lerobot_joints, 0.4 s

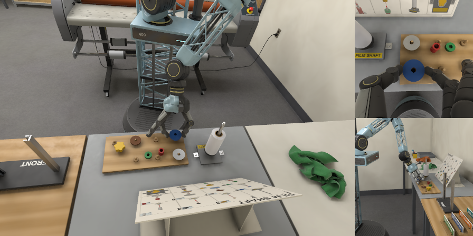R joints -61 56 -41 136 155 39 -34, 598 196 52, 54 12 -83, 22 -98 0, 51, tips 0 -39 176, 30 118 163, 0 35 177, -30 111 168. Torso joints 580. Base. Camera 1073 194 701, -66 0 -75, -13 99 11
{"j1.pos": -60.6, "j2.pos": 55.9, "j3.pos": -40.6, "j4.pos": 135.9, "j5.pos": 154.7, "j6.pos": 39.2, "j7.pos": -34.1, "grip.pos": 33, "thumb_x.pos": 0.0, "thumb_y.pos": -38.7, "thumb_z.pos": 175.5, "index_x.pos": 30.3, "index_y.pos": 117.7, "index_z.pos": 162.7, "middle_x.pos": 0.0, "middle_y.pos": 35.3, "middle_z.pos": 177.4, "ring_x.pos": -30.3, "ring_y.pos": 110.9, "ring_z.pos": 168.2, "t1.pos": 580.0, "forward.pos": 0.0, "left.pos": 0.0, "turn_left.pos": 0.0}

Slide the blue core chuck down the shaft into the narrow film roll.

{"j1.pos": -61.3, "j2.pos": 51.9, "j3.pos": -41.9, "j4.pos": 137.0, "j5.pos": 152.4, "j6.pos": 36.6, "j7.pos": -33.9, "grip.pos": 24, "thumb_x.pos": 0.0, "thumb_y.pos": -26.8, "thumb_z.pos": 173.4, "index_x.pos": 30.3, "index_y.pos": 104.8, "index_z.pos": 171.3, "middle_x.pos": 0.0, "middle_y.pos": 17.5, "middle_z.pos": 173.4, "ring_x.pos": -30.3, "ring_y.pos": 108.9, "ring_z.pos": 169.2, "t1.pos": 580.1, "forward.pos": 0.1, "left.pos": 0.0, "turn_left.pos": 0.0}
